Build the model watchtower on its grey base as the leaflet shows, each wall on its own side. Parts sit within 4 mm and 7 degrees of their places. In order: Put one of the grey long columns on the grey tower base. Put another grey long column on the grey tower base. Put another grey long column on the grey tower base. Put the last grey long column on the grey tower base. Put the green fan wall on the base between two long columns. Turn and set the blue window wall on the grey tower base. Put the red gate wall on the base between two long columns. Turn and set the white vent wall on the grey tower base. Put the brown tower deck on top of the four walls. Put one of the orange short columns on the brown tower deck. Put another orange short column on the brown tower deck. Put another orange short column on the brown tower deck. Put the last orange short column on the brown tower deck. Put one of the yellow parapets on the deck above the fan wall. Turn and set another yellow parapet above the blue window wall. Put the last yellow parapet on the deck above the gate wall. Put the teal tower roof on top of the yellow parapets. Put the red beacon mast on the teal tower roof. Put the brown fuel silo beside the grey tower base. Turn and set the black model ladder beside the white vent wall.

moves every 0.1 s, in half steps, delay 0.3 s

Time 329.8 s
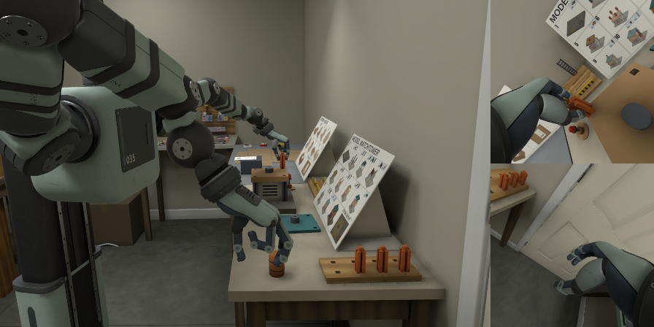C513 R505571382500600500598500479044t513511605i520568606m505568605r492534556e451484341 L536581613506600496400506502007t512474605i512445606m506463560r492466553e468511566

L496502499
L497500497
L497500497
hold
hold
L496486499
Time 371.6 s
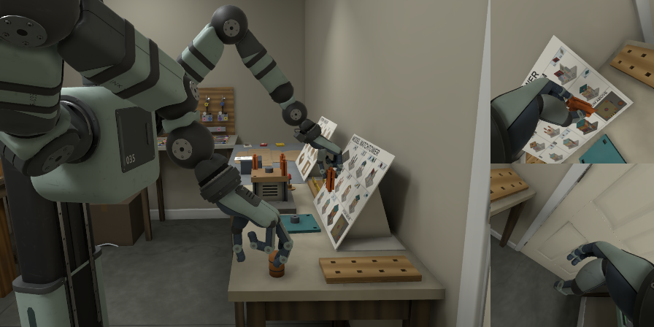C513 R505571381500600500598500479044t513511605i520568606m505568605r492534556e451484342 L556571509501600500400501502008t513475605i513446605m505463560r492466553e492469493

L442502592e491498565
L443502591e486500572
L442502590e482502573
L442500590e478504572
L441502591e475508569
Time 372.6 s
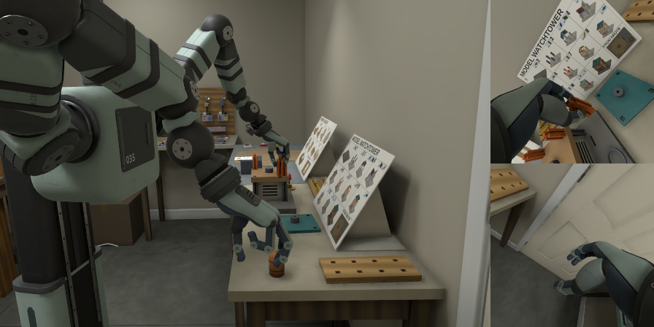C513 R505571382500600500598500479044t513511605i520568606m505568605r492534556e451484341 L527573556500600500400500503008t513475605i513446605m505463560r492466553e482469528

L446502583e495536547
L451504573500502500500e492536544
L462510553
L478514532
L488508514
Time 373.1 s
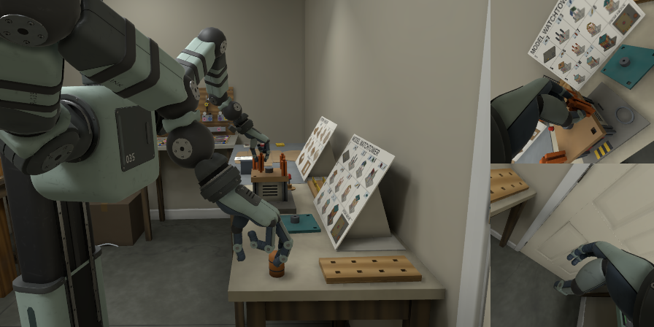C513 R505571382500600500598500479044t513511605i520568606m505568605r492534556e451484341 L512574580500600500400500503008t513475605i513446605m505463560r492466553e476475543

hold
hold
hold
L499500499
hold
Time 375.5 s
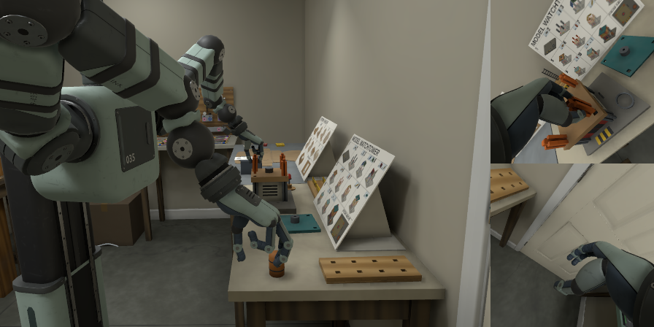C513 R505571382500600500598500479044t513511605i520568606m505568605r492534556e451484342 L508577586501600499400501505008t513475605i513446605m505463560r492466553e474480549

L496506499
L496506499
L497506497
L499508499
L499508499
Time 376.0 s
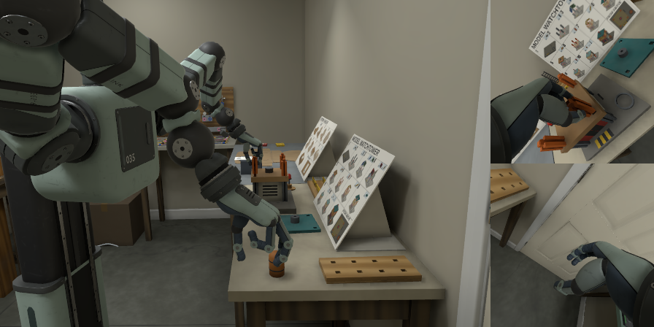C513 R505571382500600500598500479044t513511605i520568606m505568605r492534556e451484341 L507579587505600497400505508008t513475605i513446605m505463560r492466553e475485552

L499508499
L499508499
L497506500
L496502499
Lt499497499m500500499r500500499
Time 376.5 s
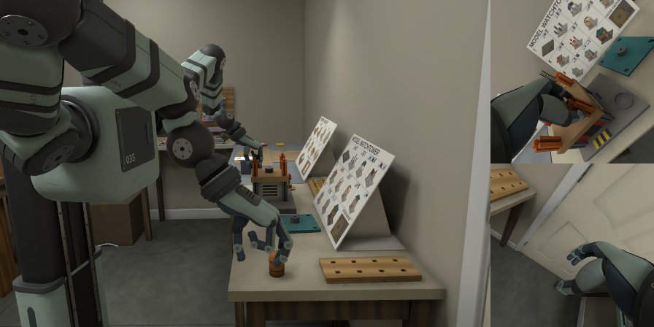C513 R505571382500600500598500479044t513511605i520568606m505568605r492534556e451484341 L508581587505600497400505508008t513475605i513446605m505463560r492466553e475486553

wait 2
Lt500499500i500501500
L499496499t501500500i500501500m500500501r500500501
Lt500501500i500499500
hold
Lt500501500i500499500
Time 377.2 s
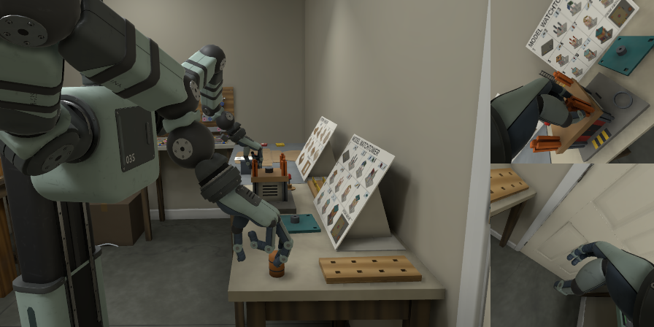C513 R505571382500600500598500479044t513511605i520568606m505568605r492534556e451484342 L507582587505600497400505508009t513475604i513445605m505463559r492466552e475486553

Lt500502500i500498500
L497496500t500505500i500495500
L497492500t500505500m500500501r500500501
L497476497
L497458497m500500501r500500502
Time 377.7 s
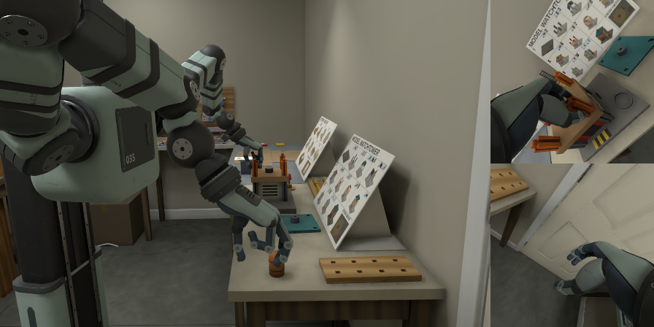C513 R505571382500600500598500479044t513511605i520568606m505568605r492534556e451484342 L508582587505600497400505508011t513477604i513444605m505463560r492466553e475486553

L499434496m500500501
L503420492500502500500i499500500
L519424471500504500500m500500501
L536440448501504501500
L551462431501506501500
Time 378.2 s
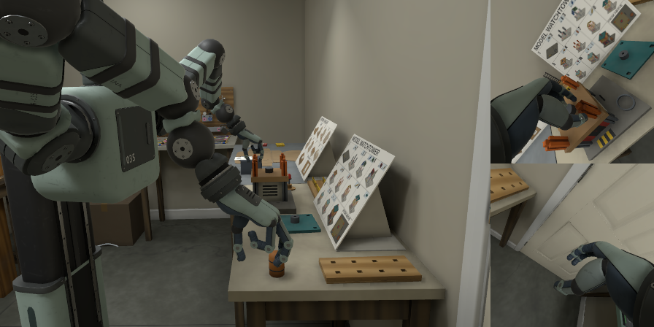C513 R505571382500600500598500479044t513511605i520568606m505568605r492534556e451484341 L508573587505600498400505508018t513482604i513440605m505463561r492466555e474481550

L559482423501508501500
L561490422500508503500
L559490420501508504500
L559490420501506501500
L556490420501506501500
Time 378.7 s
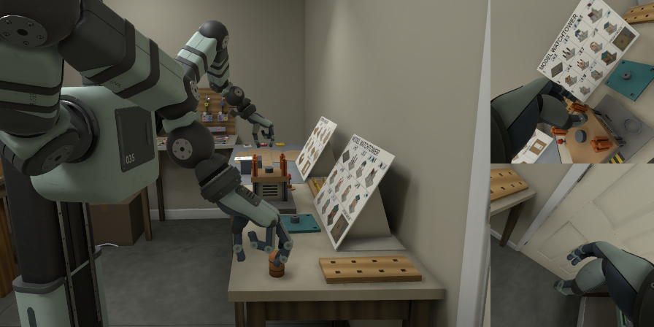C513 R505571381500600500598500479044t513511605i520568606m505568605r492534556e451484342 L520559571503600498401503514018t513482604i512439605m505463562r492466555e481470531

L553492426501506501500
L548496434501506501500
L536504454500506500500
L520510472500504500500
L506508489
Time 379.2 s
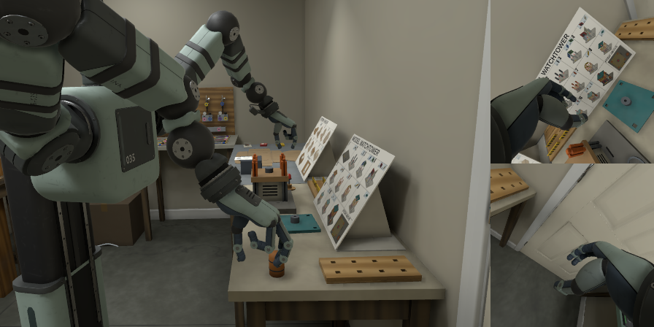C513 R505571381500600500598500479044t513511605i520568606m505568605r492534556e451484342 L537557550501600500402501520018t513482604i512439605m505463562r492466555e488468514

L500502497
hold
hold
hold
B499504500
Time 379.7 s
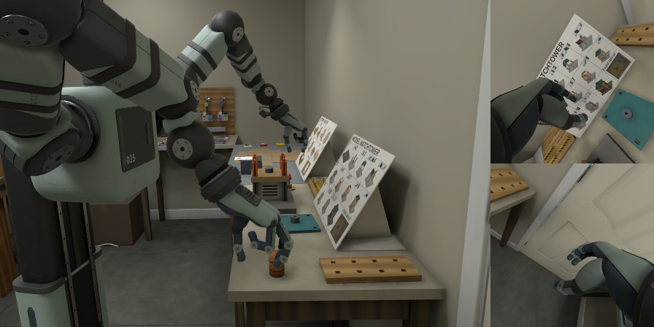C513 R505571382500600500598500479044t513511605i520568606m505568605r492534556e451484342 L541559545500600500402500522018t513482604i512439605m505463562r492466555e490469512

B498509500
B496516500
B494523501
B492529501
B490534501
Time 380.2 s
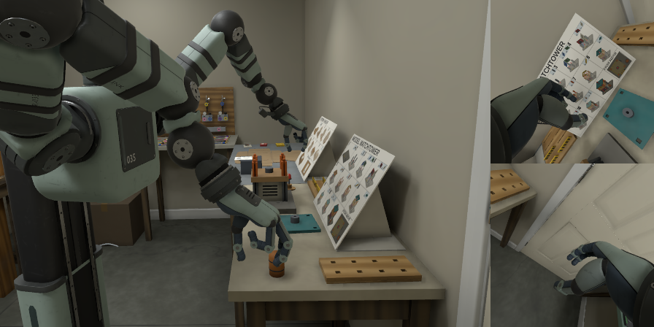C513 R505571384500600500598501479044t513511605i520568606m505568605r492534556e451484345 L541559547500600500402500522018t513482604i512439605m505463562r492466555e490469516

B489540500
B488545500
B487549501
B486553501
B485558501
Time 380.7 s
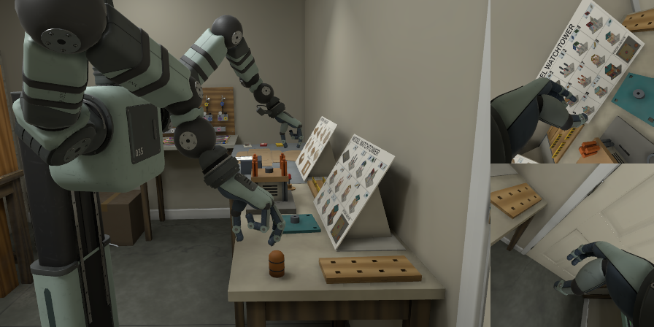C513 R504571406500600500598500479044t513511605i520568606m505568605r492534556e450484366 L540559569500600500402500522018t513482604i512439605m505463562r492466555e489469536

B484561501
B483563501
B483564501
B482565501
B482566501
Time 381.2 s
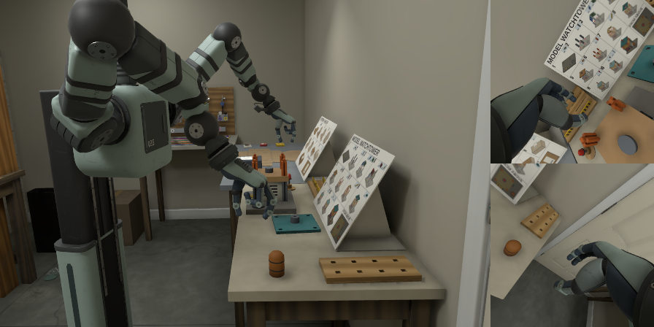C513 R503571439500600500598500479044t513511605i520568606m505568605r492534556e449484399 L538559603500600500402500521018t513482604i512439605m505463562r492466555e487469570

B482566501
B483565502
B483563502
B484562501
B484559501
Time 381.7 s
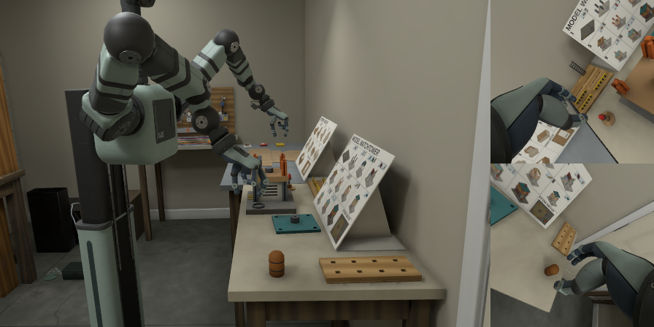C513 R501571474500600500598500480044t513511605i520568606m505568605r492534556e448484429 L536559637500600500402500521018t513482604i512439605m505463562r492466555e485469600

B485555501
B486551501
B488547500
B489542500
B490537501
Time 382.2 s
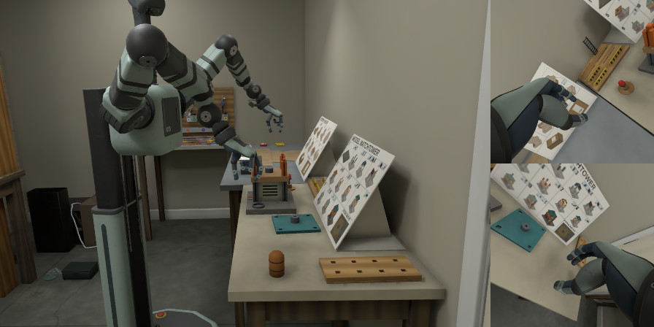C513 R500571508500600500598500480044t513511605i520568606m505568605r492534556e447484464 L534559672500600500402500520018t513482604i512439605m505463562r492466555e483469635

B492531501
B493525500
B495519500
B497512500
B499506500
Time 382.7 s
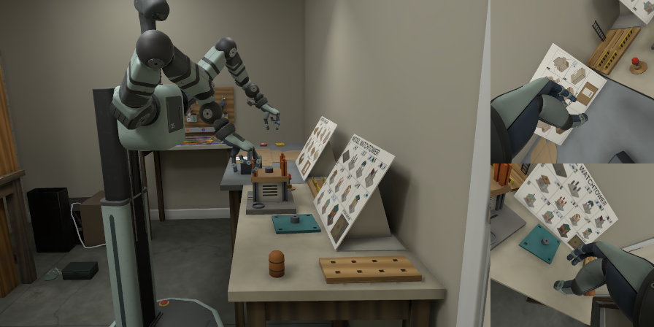C513 R499571531500600500598500480044t513511605i520568606m505568605r492534556e446484489 L532559695500600500402500520018t513482604i512439605m505463562r492466555e482469660

hold
hold
hold
hold
hold
